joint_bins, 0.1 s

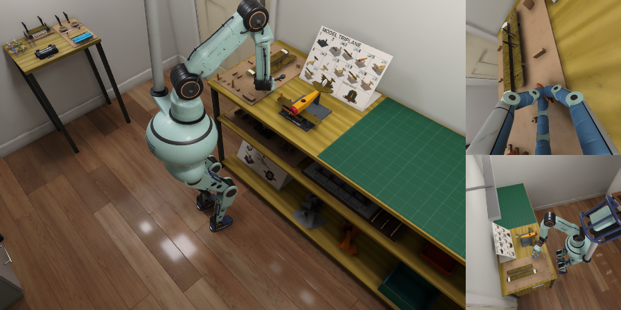R joints 9 41 129 122 50 4, 460 80 838, 52 56 -64, -44 -47 -77, 1, tips 0 -6 145, 8 4 147, -10 4 147. Torso joints 277. Base. Camera -410 -1110 2016, 30 57 -77, 86 -51 -4

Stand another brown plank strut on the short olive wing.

128 126 128 127 127 129 0 128 128 128 128 128 128 128 128 128 128 128 128 128
